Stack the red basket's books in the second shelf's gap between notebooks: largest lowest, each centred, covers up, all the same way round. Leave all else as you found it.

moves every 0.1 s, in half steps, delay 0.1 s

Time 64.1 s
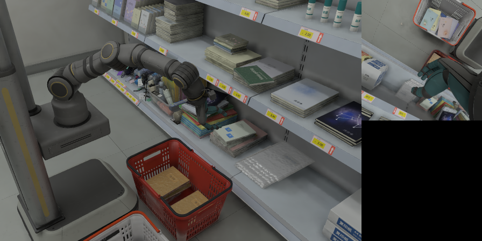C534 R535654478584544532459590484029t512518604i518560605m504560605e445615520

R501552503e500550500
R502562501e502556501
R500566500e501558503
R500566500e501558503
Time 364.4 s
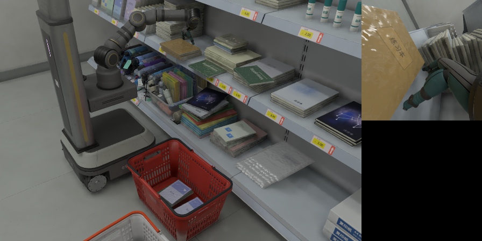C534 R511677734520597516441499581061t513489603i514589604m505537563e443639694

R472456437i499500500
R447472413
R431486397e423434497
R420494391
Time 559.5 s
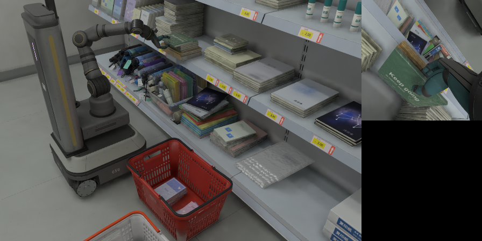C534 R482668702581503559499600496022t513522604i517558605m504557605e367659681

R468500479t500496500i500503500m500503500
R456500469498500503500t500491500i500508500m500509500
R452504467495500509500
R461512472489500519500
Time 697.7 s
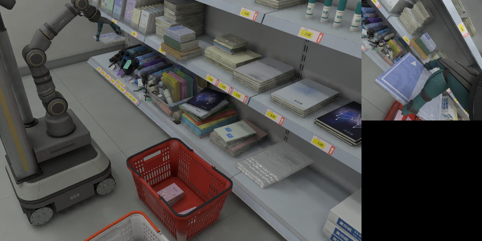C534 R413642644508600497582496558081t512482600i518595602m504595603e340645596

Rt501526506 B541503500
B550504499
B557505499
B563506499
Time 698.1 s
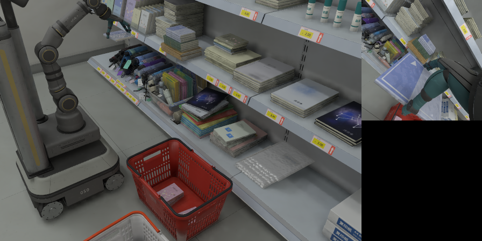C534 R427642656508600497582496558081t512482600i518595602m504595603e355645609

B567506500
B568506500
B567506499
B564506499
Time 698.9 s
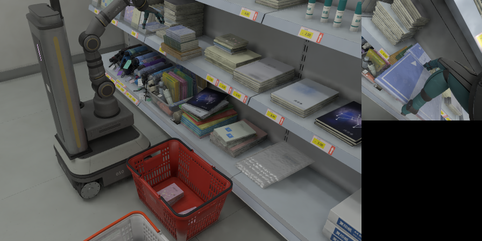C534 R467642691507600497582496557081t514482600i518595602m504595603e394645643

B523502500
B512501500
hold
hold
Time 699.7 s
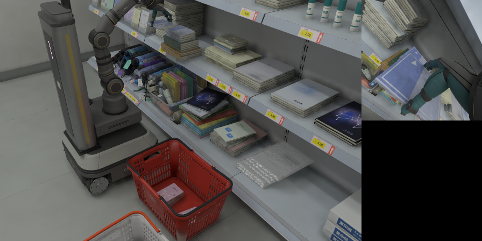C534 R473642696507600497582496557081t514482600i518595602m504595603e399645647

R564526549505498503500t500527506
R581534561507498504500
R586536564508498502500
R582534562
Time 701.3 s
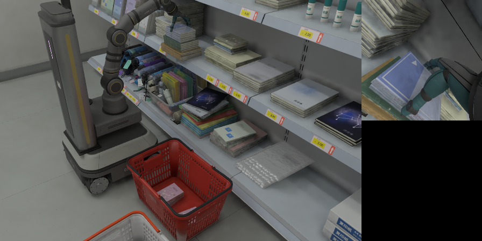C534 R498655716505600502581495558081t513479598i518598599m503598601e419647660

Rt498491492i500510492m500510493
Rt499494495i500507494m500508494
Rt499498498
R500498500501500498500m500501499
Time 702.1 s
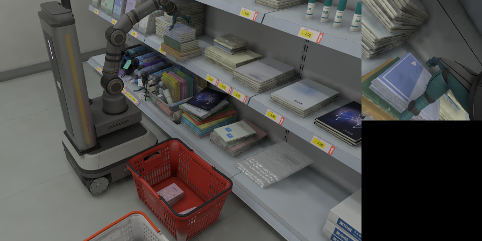C534 R498653715509599505581489558081t513473593i518606593m503607594e414646657

R433468452501500498500
R417466440497500505500
R406466434495500509500
R405466433491500511500
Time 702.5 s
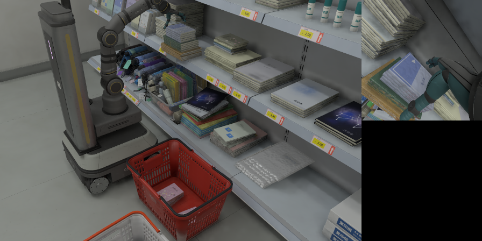C534 R487648708511599507580487558081t513472593i518606593m503607594e404645651

R415470439491500511500
R430474450
R455482467496500507500
hold
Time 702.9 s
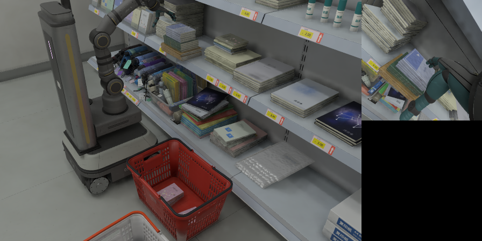C534 R474643698506600503581493558081t513472593i518606593m503607594e398646646

hold
hold
hold
hold
B497500500
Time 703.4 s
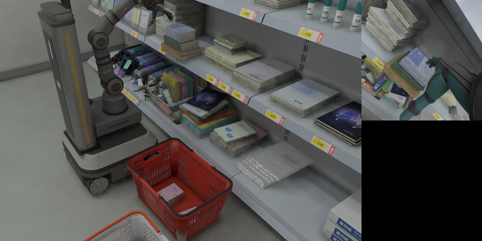C534 R472642697505600502581495558081t513472593i518606593m503607594e398646646

B490499501
R500500500 B479498502
B468496503
B458495503
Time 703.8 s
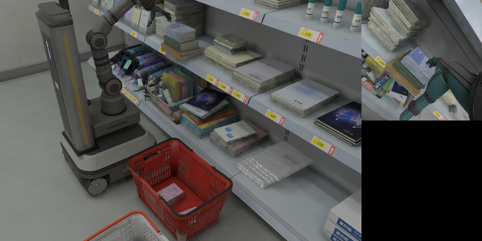C534 R466642692505600502581495559081t513472593i518606593m503607594e392646641

B449495504
B442494504
B436493505
B433493505
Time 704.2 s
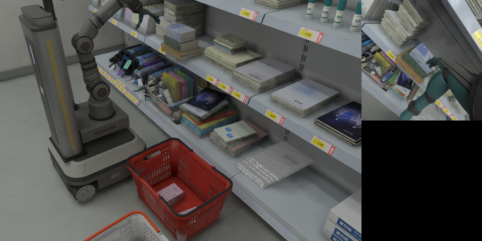C534 R448642677505600502580495560081t513472593i518606593m503607594e374646625

B432493506
B433493506
B435493505
B439493505
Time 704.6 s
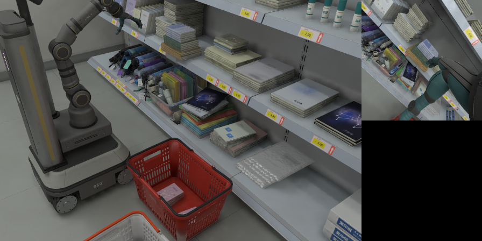C534 R428642661505600503579495561081t513472593i518606593m503607594e353646606

B445494504
B454495504
B463496503
B473497502
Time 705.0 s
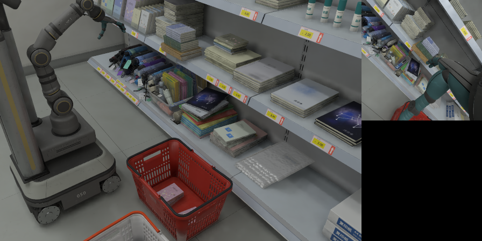C534 R411642647505600503578495562081t513472593i518606593m503607594e339646592

B484498501
hold
hold
hold
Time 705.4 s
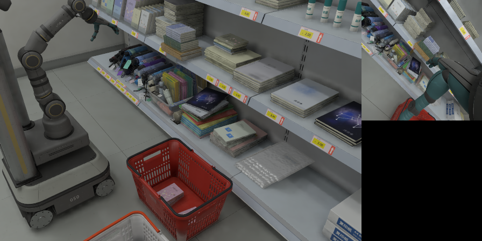C534 R407642643505600503578495562081t513472593i518606593m503607594e336646589

hold
hold
B500495500
B499486500
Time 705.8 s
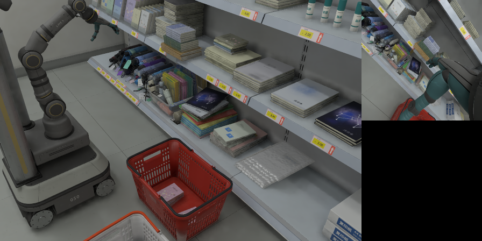C534 R407642643505600503578495562081t513472593i518606593m503607594e336646589

B499474500
B498462500
B498451500
B498443500
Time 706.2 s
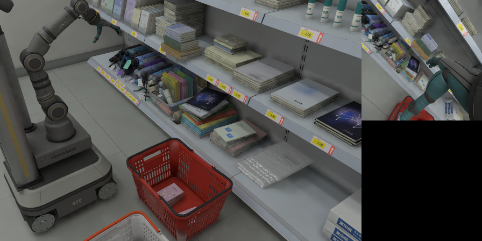C534 R414642633505600502578495562081t513472593i518606593m503607594e345646577

B498438500
B497434500
B497433500
B497433500
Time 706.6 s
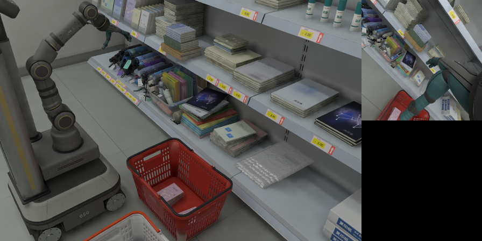C534 R430642611505600503578495562081t513472593i518606593m503607594e361646554

B498437500
B498442500
B498450500
B498459500
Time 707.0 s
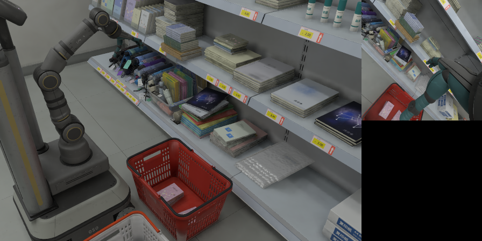C534 R447642588505600503578495562081t513472593i518606593m503607594e375646534

B499470500
B500482500
hold
hold
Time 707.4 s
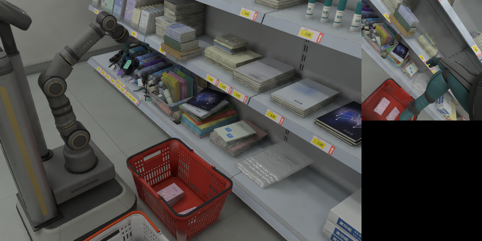C534 R452642581505600503578495562081t513472593i518606593m503607594e380646527

hold
hold
R514528490500510500500t500501501i500499501m500498501
R527558477499522502500t500505504i500495504m500494504
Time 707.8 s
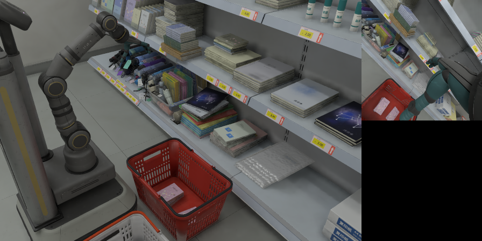C534 R452642581505600503578495562081t513473593i518606593m503607594e380646527

R539588466499534502500
R547606457499542502500i500495504m500495504
R555622452499548502500i500496503m500497502
R561636446496554502500t500501501
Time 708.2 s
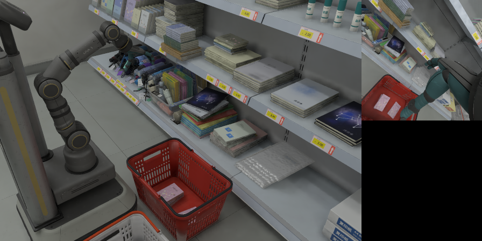C534 R458656576504600502588496547081t513477597i518601597m503601599e374647525

R563644443496556502500t500502501
R564650441496558502500t500501500i500497501m500498501
R565650440497558501500t500507503i500494503m500496502
R565650440497558501500t500501501i500501500m500500501
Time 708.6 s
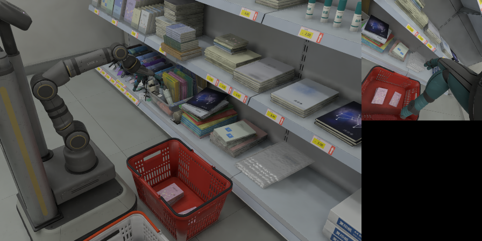C534 R468679567502600499598498518081t513479598i518597599m503599600e372647527

R565650440497558501500i500502499m500501500
R564650441498558503500t500498499m500502499
R565652440498558503500
R567652441499558502500
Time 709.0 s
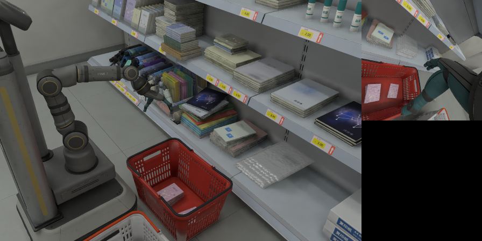C534 R479705557500600497598499482081t513480598i518598599m503599600e381645533

R567652441497558501500
R566652442497558501500
R566650442497558501500
R565652444497556501500
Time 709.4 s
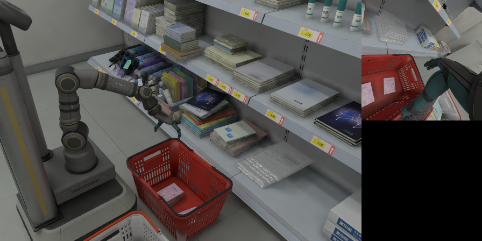C534 R490729547498600496588500452081t513480598i518598599m503599600e400646537

R563654446497552501500
R560658451497546501500
R554660456497540501500
R550664463497534501500
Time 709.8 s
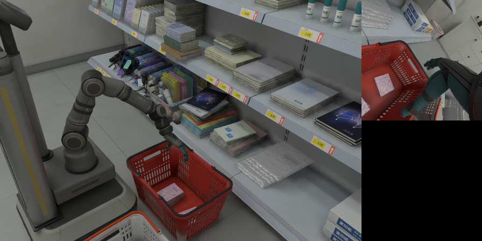C534 R499754539495600496572501431081t513480598i518598599m503599600e423655541

R544666472497526498500
R541670477497518498500
R536670485497510498500
R532672487e580634528
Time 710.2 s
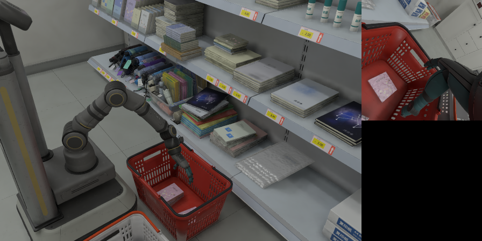C534 R505780535494600496563500422081t513480598i518598599m503599600e441673546

R529672492e568642524
R528670494499502497500e556650517
R525658495e542648513
R524644496498500496500e527642506
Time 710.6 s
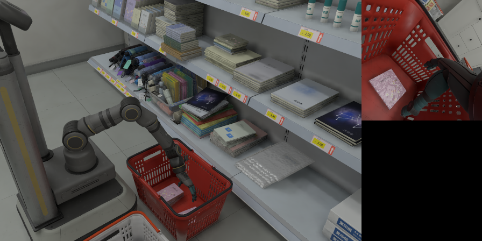C534 R509804534494600495562500421081t513480598i518598599m503599600e450695549

R518620497
R516596498
R510562499
hold
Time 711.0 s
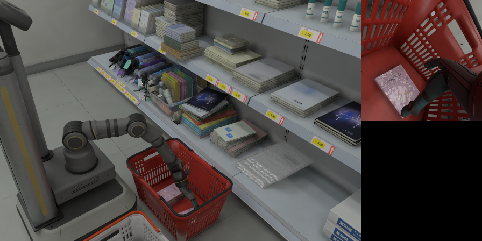C534 R512823534495600494562498421081t513480598i518598599m503599600e452712549

hold
hold
R502500501
hold
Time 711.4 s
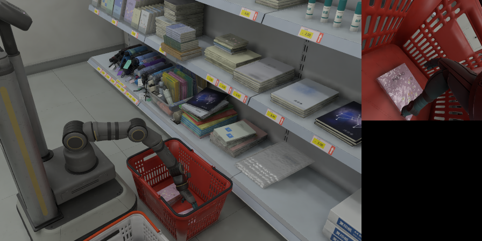C534 R512826534496600494562498422081t513480598i518598599m503599600e452714549

hold
R500520500500512500500t500502501i500498501m500497501
R499538502500522500500t500505502i500497501
R497554501500532500500t500502501i500498501m500498501
R496556502500532500500t500505502i500497501m500499500
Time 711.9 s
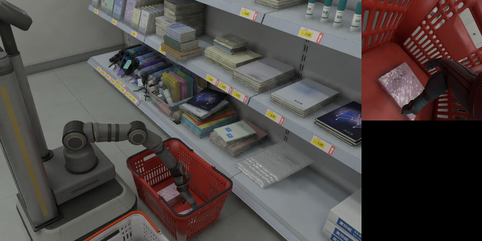C534 R512830534495600495555498416081t513483599i518596600m503597601e452721548

R496550502500524500500t500513504i499492503m500496501
R497540501500516500500t500522505i499486504m500492501
R498532499t500495498i500503499m500501500
R500528500m500504500
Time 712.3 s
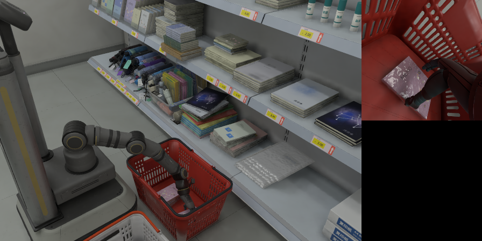C534 R512837534495600495545498411080t512497604i517587603m504592601e449732547

Rt500484495
R500512500
Rt500498499i500501500
Rt500503502i500500501m500497502
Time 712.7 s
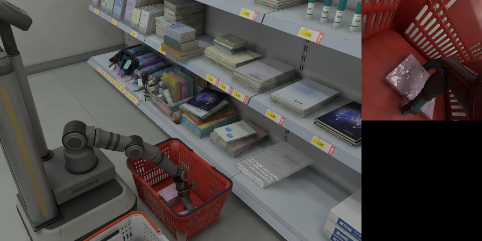C534 R512840534495600495544498410081t513482599i518596600m503597601e448736546

Rt500509505i500494504m500492504
Rt500511505i500488505m500488503
Rt500512503i500485504m500488502
Rt500509502i500490502m500495501
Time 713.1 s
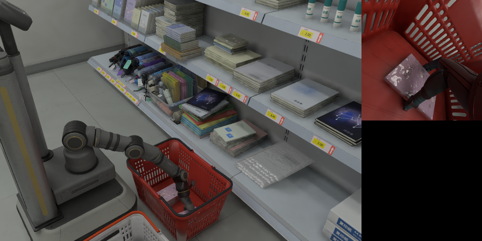C534 R512840534495600495545498410081t513489603i518588604m504587605e448736546

Rt500509503i500498501
Rt500520504i500493502m500495501
Rt501529504i499486503m500491501
Rm500490501
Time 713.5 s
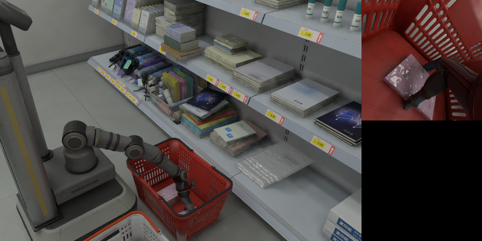C534 R512840534495600495545498411081t512491604i517588604m503588605e448736546

Rt501526503i499484504m500489501
hold
hold
R500490500
R500478500
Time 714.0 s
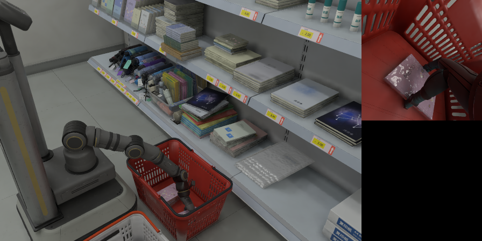C534 R512839534495600495545498411081t512491604i517589604m503588605e448736546

R500462500
R500448500
R498430499
R497412501
